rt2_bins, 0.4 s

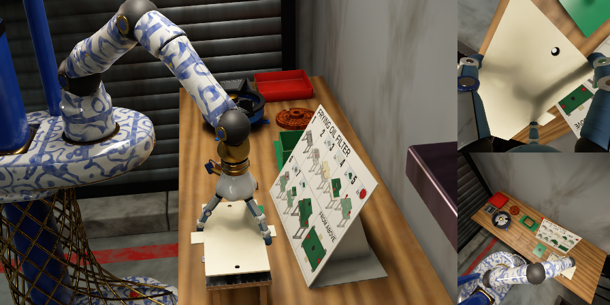R 437 -386 145, -1 2 -100, 99 14 0, 142, tips 0 -87 142, 81 47 139, -82 47 138. Base. Camera 391 -1473 939, 3 87 -49, 100 -7 -6

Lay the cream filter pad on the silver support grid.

0 128 128 124 128 128 128 0 128 127 128 128 128 128 129 128 127 128 128 128
